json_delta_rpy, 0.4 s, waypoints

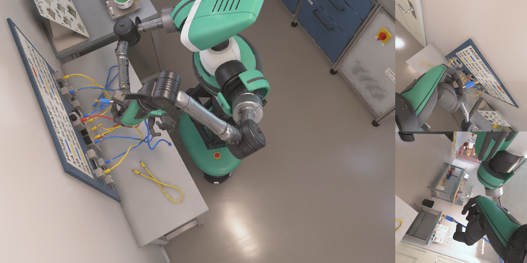R 366 163 1061, 13 92 -38, -98 17 7, 15, tips 18 26 106, 17 68 108, 7 43 74, -10 40 66, -21 39 60. L 467 176 1483, 29 -87 -40, -50 -50 71, 0, tips 17 -40 106, 20 -54 108, 6 -46 62, -10 -43 56, -22 -42 51. Base. Camera 428 619 2209, -15 -33 -93, -88 47 -2

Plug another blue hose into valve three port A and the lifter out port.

{"right": {"position": {"x": -2.3, "y": 42.6, "z": -13.0}, "rotation": {"roll": -1.3, "pitch": 0.9, "yaw": 3.0}, "thumb": {"thumb_x": 0.0, "thumb_y": -0.2, "thumb_z": 0.0}, "index": {"index_x": 0.0, "index_y": -0.8, "index_z": -0.4}, "middle": {"middle_x": 0.0, "middle_y": 0.5, "middle_z": -0.7}, "ring": {"ring_x": -0.1, "ring_y": 0.1, "ring_z": -0.3}, "little": {"little_x": 0.2, "little_y": -0.1, "little_z": 0.0}}, "left": {"position": {"x": -0.7, "y": -0.4, "z": 0.3}, "grip": 0.01, "thumb": {"thumb_x": 1.8, "thumb_y": -10.8, "thumb_z": -6.4}, "index": {"index_x": 1.0, "index_y": 10.9, "index_z": -7.0}, "middle": {"middle_x": 0.0, "middle_y": -0.4, "middle_z": -0.2}, "ring": {"ring_x": -0.4, "ring_y": -0.5, "ring_z": -0.7}, "little": {"little_x": 0.3, "little_y": 0.0, "little_z": 0.1}}, "base": {"forward": 0.1, "left": 0.0, "turn_left": 0.0}}
